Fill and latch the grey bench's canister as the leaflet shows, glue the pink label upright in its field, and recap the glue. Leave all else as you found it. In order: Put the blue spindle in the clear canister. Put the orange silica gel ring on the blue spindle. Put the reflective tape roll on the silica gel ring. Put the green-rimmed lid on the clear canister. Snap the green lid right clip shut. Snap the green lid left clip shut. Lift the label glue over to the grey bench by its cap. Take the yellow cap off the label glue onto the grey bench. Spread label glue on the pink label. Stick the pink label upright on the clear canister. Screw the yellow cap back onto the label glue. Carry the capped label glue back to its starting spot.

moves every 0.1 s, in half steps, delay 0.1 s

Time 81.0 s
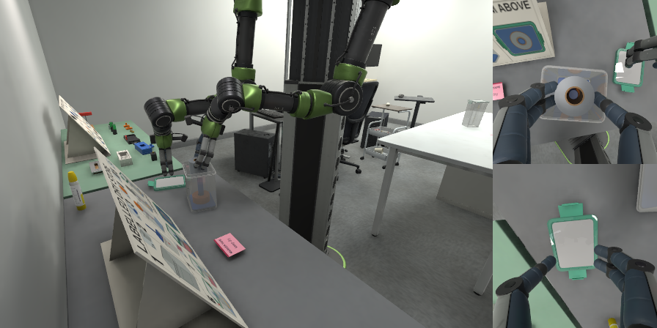C523 R425597472500600500528500404056t500463645i512537647m488536647e495533511 L462577438462591485466501594048t500533645i512468647m488468647e572530453

hold
hold
hold
hold
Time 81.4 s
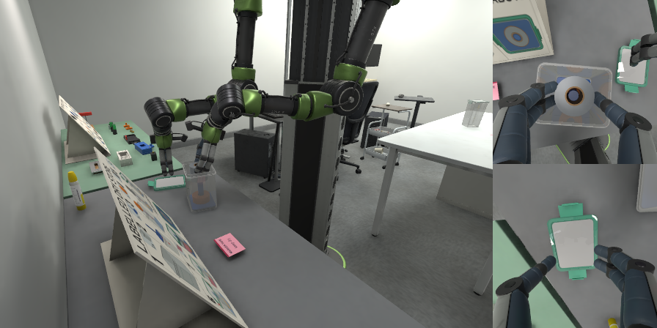C523 R425597472500600500528500404056t500463645i512537647m488536647e495533511 L462580438462591485466501594048t500533645i512468647m488468647e572530453

Rt500491500i500508500m500509500 Lt500495499i500504499m500504499
Rt500483500i500516500m500517500 Lt500500501i500501500m500501500
Rt500477500i500523500m500524500 Lt500502500i500499500m500499500
Lt500503500i500497500m500497500
hold
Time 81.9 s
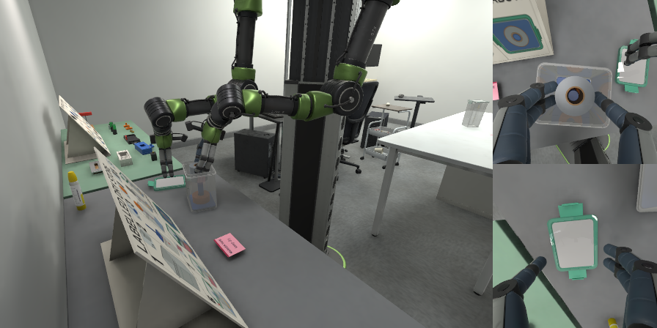C523 R425597472500600500528500404093t500444646i512554647m488555647e495533511 L462580438462591485466501594052t500535646i512466647m488467647e572530453

hold
hold
Rt500499500
R502502501 L504488501
R502510501 L504468501
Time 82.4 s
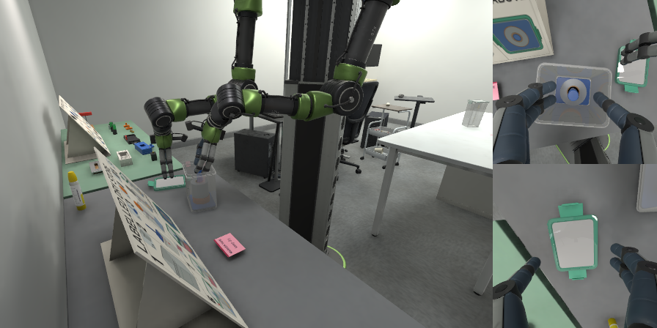C523 R425597472500600500528500404105t500438646i512560647m488561647e495533511 L462580438462591485466501594055t500537645i512464646m488465647e572530453

R504520501 L504450501
R505530503 L506440500
R505536503 L523446502502502501500
R505538503 L551460508505504503500
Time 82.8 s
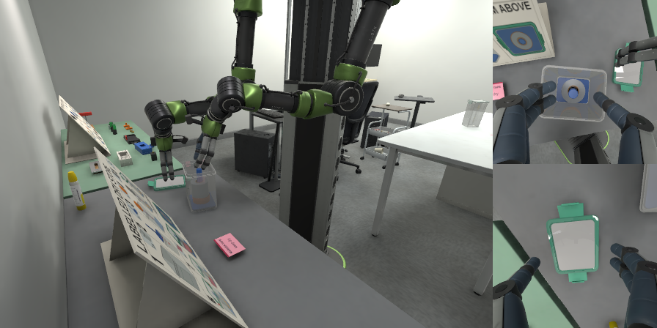C523 R425600472500600500528500404106t500438646i512560647m488561647e495533511 L462574438462591485466501594055t500537645i512464646m488464647e572530453

R504536501 L583476512
R504532501 L612488517507506502500
R502526501 L631498520506506500500
R502522501 L640504522506506499500
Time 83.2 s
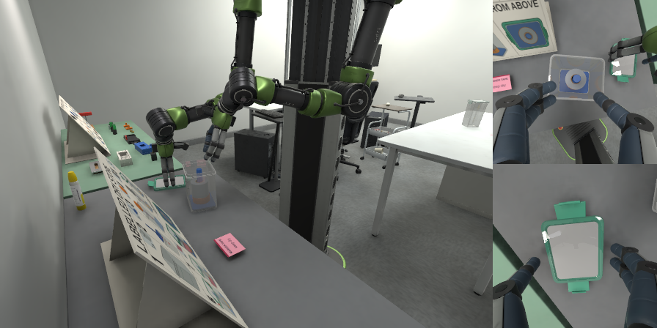C523 R425606472500600500528500404106t500438646i512560647m488561647e494533510 L475569440460591489468497595055t500537645i512464646m488464647e586532456

R502518501 L642506524505504497500
R502516501 L641506526503504495500
R502512500 L634506526503504495500
L624506524
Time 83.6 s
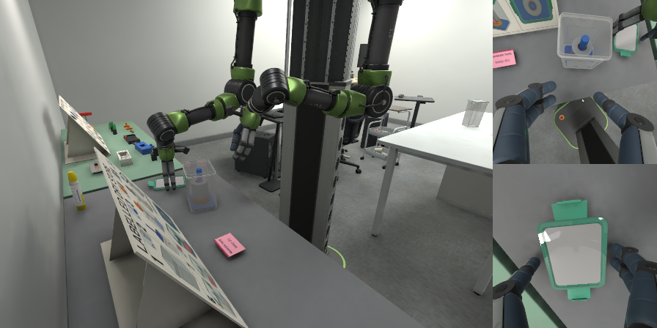C523 R425609472500600500528500404106t500438646i512560647m488561647e494533510 L494570443461592492470495595055t500537645i512464646m488464646e601533461

L604506519501502496500
L578504515501502496500
R500500502 L552502509
hold
